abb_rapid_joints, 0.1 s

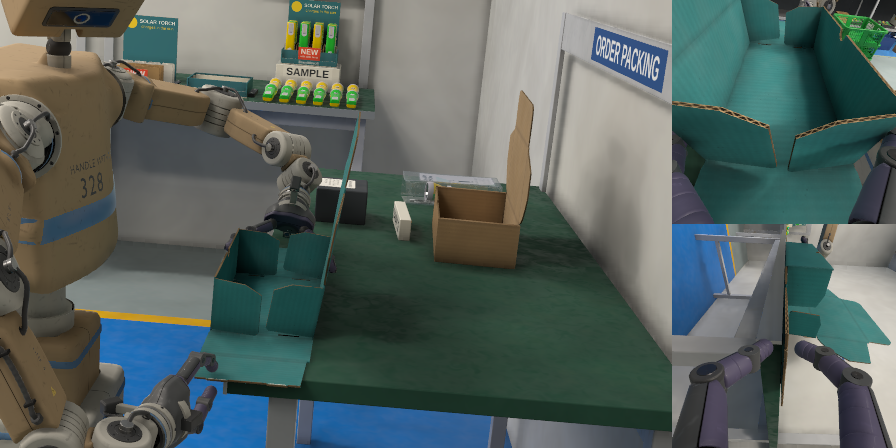R joints 44 74 -103 83 49 65 75, 333 -316 781, 30 95 0, 0 0 100, 20, tips 0 -19 146, 0 18 146. L joints 78 55 -90 100 -31 37 150, 391 127 820, -6 -91 -41, -99 1 13, 126, tips 0 90 136, 0 -91 135. Torso joints 352. Base. Camera 489 -1576 1347, 0 97 -26, 100 2 8
T_ROB_R: MoveAbsJ [43.9,73.8,-102.5,83.0,49.2,64.5,74.9], vmax, fine, tool0;
T_ROB_R: g_MoveTo 19.8;
T_ROB_R: Set_thumb [0.0,-18.6,146.2];
T_ROB_R: Set_index [0.0,17.8,146.5];
T_ROB_L: MoveAbsJ [77.7,55.3,-89.7,99.9,-30.9,37.4,150.2], vmax, fine, tool0;
T_ROB_L: g_MoveTo 126.1;
T_ROB_L: Set_thumb [0.0,90.4,136.0];
T_ROB_L: Set_index [0.0,-91.3,135.4];
Set_torso [352.1];
Set_base [0.0,0.0,0.0];

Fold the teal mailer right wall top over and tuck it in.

T_ROB_R: MoveAbsJ [46.1,74.2,-104.6,85.7,46.5,62.6,72.0], vmax, fine, tool0;
T_ROB_R: g_MoveTo 20.2;
T_ROB_R: Set_thumb [0.0,-18.8,146.2];
T_ROB_R: Set_index [0.0,18.0,146.6];
T_ROB_L: Set_thumb [0.0,88.5,137.5];
T_ROB_L: Set_index [0.0,-89.3,137.0];
Set_base [0.1,0.1,0.0];
